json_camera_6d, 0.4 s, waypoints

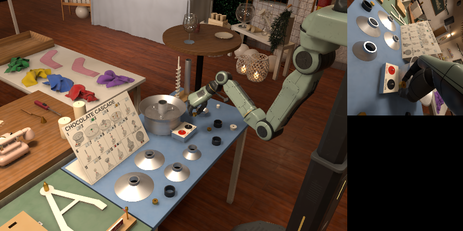R 114 -13 1754, -13 60 79, -94 18 -30, 11, tips 19 34 149, 21 73 151, 8 53 80, -13 50 71. Base. Camera 1113, 3 -83 -56
{"arm": {"position": [0.114, -0.013, 1.754], "rotation": [0.321, 0.780, -0.537, -0.937, 0.182, -0.297], "gripper": 0.011, "thumb": [0.019, 0.034, 0.149], "index": [0.021, 0.073, 0.151], "middle": [0.008, 0.053, 0.080], "ring": [-0.013, 0.050, 0.071]}, "base": [0.000, 0.000, 0.000]}

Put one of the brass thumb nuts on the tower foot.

{"arm": {"position": [0.024, -0.041, 1.740], "rotation": [0.324, 0.781, -0.535, -0.936, 0.180, -0.304], "gripper": 0.000, "thumb": [0.020, 0.039, 0.147], "index": [0.022, 0.067, 0.149], "middle": [0.008, 0.054, 0.080], "ring": [-0.013, 0.050, 0.071]}, "base": [0.000, 0.000, 0.000]}
